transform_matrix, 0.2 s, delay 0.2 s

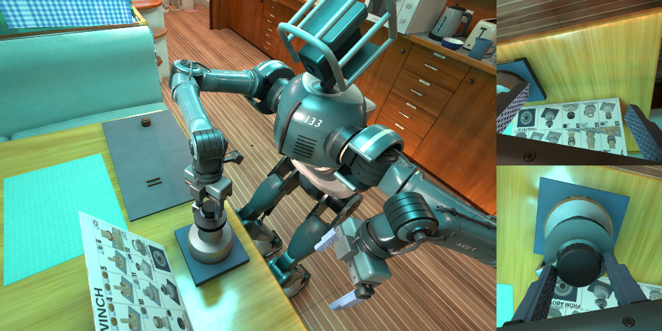R 433 58 207, 0 1 -100, -34 94 1, 55. L 317 358 254, 29 -18 -94, 50 86 -1, 110. Base. Camera 630 450 772, -45 -57 -68, -83 55 9
right matrix: -0.940 -0.341 0.003 0.433 -0.341 0.940 0.010 0.058 -0.006 0.008 -1.000 0.207; gripper: 0.055
left matrix: -0.815 0.502 0.289 0.317 0.471 0.865 -0.175 0.358 -0.338 -0.007 -0.941 0.254; gripper: 0.110
base: 0.000 0.000 0.000

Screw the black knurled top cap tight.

right matrix: -0.942 -0.336 0.007 0.433 -0.336 0.942 0.006 0.059 -0.009 0.003 -1.000 0.207; gripper: 0.012
